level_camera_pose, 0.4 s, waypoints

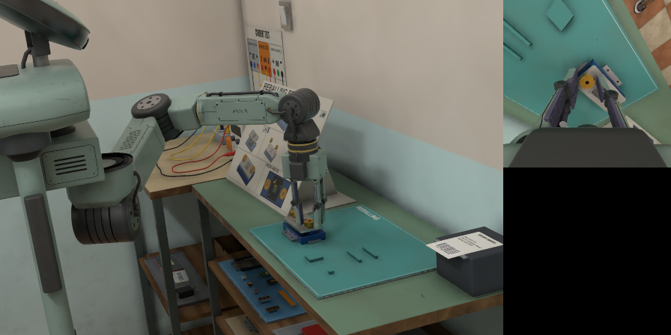R 64 578 1592, 0 100 0, -91 0 42, 32. Camera 638, -3 27 96, 99 11 0
R516645648500600500409500542032

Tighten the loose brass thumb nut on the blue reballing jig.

R516644648500600500414500449032
